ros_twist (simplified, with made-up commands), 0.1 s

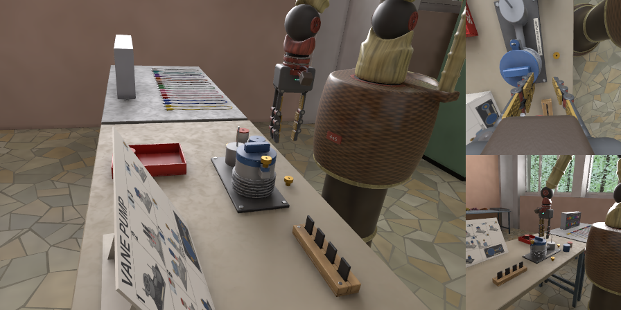R 479 50 193, 1 0 -100, -93 38 -1, 43. Base. Camera 1084 655 515, -53 -73 -43, -83 56 7

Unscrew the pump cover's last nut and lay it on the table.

twist: {linear: {x: 0.197, y: 0.061, z: -0.001}, angular: {x: 0.02, y: -0.03, z: -1.96}}
gripper: {position: 0.043}
cmd_vel: {linear: {x: 0.000, y: 0.000}, angular: {z: 0.00}}
